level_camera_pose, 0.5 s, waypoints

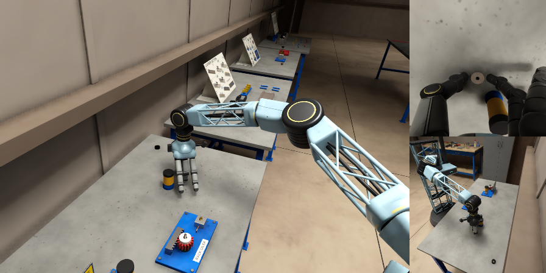R -49 748 1004, 0 100 0, 26 0 -96, 38, tips 0 -32 176, 30 122 159, 0 29 178, -30 125 157. Base. Camera 773, 3 49 87, 100 -6 0
R488687501500600500526500404038t500500500i500500500m500500500r500500500 B500500500

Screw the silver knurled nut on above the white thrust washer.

R488688501500600501526500403013t500508500i500503497m500493500r500500499
